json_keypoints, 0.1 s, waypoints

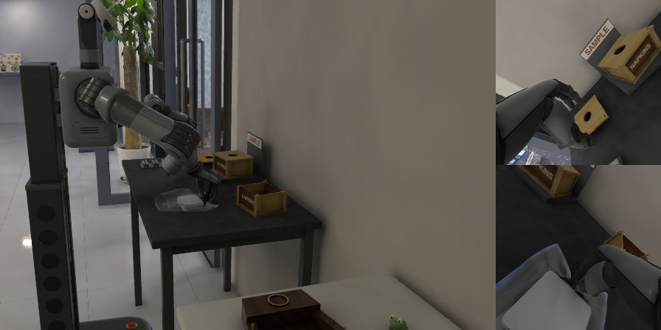R 444 -5 837, -4 -1 -100, 95 30 -4, 0, tips 16 40 125, 24 48 124, 6 51 126, -13 47 121. L 433 521 984, 25 21 -95, -97 -1 -26, 66, tips 16 -5 123, 27 -88 125, 6 -88 124, -16 -88 121. Base. Camera 151 -1732 1460, 25 93 -26, 97 -25 2
{"right": {"points": [448.9, -3.3, 956.9, 434.2, -7.6, 837.5, 453.3, -1.6, 836.6], "thumb": [16.1, 39.7, 124.7], "index": [23.6, 48.1, 124.2], "middle": [5.6, 51.2, 125.6], "ring": [-12.6, 47.3, 121.3]}, "left": {"points": [403.2, 495.9, 1097.5, 391.4, 520.7, 973.0, 474.5, 521.4, 995.0], "thumb": [16.2, -5.4, 123.4], "index": [27.3, -87.8, 124.6], "middle": [5.6, -87.9, 124.1], "ring": [-16.3, -88.0, 120.8]}, "base": [0.0, 0.0, 0.000]}

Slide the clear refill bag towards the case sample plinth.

{"right": {"points": [449.7, -2.7, 956.8, 435.0, -7.0, 837.3, 454.0, -0.9, 836.4], "thumb": [18.9, 62.8, 116.0], "index": [22.7, 37.7, 119.7], "middle": [5.6, 42.6, 121.7], "ring": [-12.7, 47.9, 121.3]}, "left": {"points": [402.9, 496.2, 1098.5, 391.5, 521.0, 973.9, 474.7, 521.0, 996.1], "thumb": [16.3, -5.2, 123.4], "index": [27.7, -88.0, 124.6], "middle": [5.6, -88.1, 124.1], "ring": [-16.8, -88.2, 120.6]}}
